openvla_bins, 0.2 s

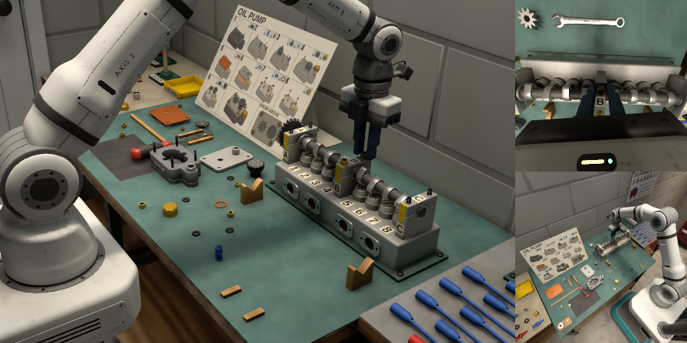R 209 -41 1235, -1 87 49, 67 37 -64, 20. Base. Camera 709, 1 -88 -48

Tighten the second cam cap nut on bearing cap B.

128 128 128 128 122 125 63 128 128 128
